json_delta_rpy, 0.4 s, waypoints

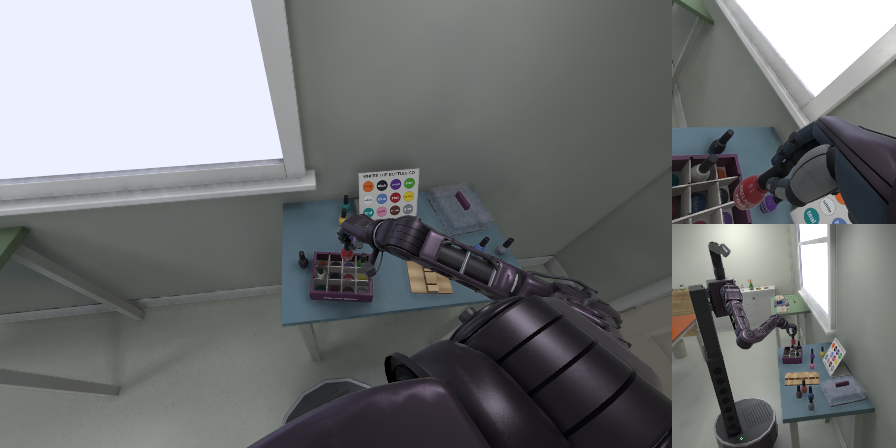R 409 -221 186, 22 6 -97, 94 24 22, 11, tips 13 27 104, 20 51 105, 5 50 105, -8 35 48, -18 35 44. Base. Camera 115 -37 719, 54 -27 -80, -46 -89 0

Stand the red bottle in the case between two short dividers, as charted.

{"arm": {"position": {"x": -17.9, "y": 0.2, "z": -22.0}, "rotation": {"roll": 0.0, "pitch": 0.5, "yaw": 0.2}, "grip": 0.00, "thumb": {"thumb_x": 0.1, "thumb_y": 8.4, "thumb_z": -2.9}, "index": {"index_x": -0.4, "index_y": -3.2, "index_z": -0.7}, "middle": {"middle_x": 0.0, "middle_y": -5.0, "middle_z": -2.0}, "ring": {"ring_x": -0.1, "ring_y": 0.6, "ring_z": -0.5}, "little": {"little_x": 0.5, "little_y": 0.6, "little_z": -0.9}}, "base": {"forward": -0.2, "left": -0.6, "turn_left": 0.0}}
